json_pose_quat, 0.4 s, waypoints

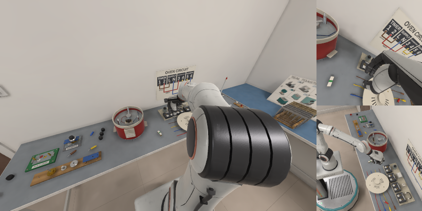R 526 -204 148, -6 -1 -100, 98 -17 -5, 26, tips 22 43 177, 34 90 178, 9 91 178, -15 57 94, -31 55 84. Camera 21 123 682, 73 -30 -61, -38 -92 0
{"arm": {"position": [0.526, -0.204, 0.148], "rotation": [0.015, -0.763, -0.645, 0.024], "gripper": 0.026, "thumb": [0.022, 0.043, 0.177], "index": [0.034, 0.090, 0.178], "middle": [0.009, 0.091, 0.178], "ring": [-0.015, 0.057, 0.094], "little": [-0.031, 0.055, 0.084]}}

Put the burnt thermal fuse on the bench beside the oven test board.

{"arm": {"position": [0.560, -0.050, 0.185], "rotation": [-0.003, -0.776, -0.630, 0.014], "thumb": [0.022, 0.043, 0.176], "little": [-0.030, 0.056, 0.084]}}
